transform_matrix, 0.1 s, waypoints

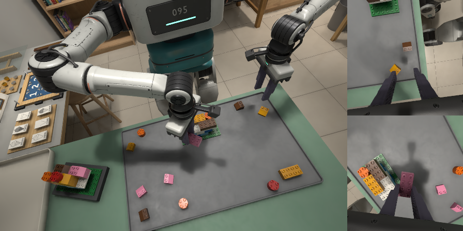R 447 -73 893, 0 0 -100, 76 -65 0, 30. L 339 247 882, 0 0 -100, -100 -1 0, 47. Base. Camera 718 -96 1470, -54 -1 -84, 21 97 -15
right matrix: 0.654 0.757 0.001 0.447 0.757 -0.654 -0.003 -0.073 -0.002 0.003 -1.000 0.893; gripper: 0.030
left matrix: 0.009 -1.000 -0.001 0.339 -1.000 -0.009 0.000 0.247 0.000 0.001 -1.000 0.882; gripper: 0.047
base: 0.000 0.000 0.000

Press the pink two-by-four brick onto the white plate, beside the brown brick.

right matrix: 0.419 0.908 0.002 0.430 0.908 -0.419 -0.002 -0.071 -0.001 0.002 -1.000 0.898; gripper: 0.000
left matrix: 0.017 -1.000 -0.004 0.340 -1.000 -0.017 -0.005 0.246 0.005 0.004 -1.000 0.882
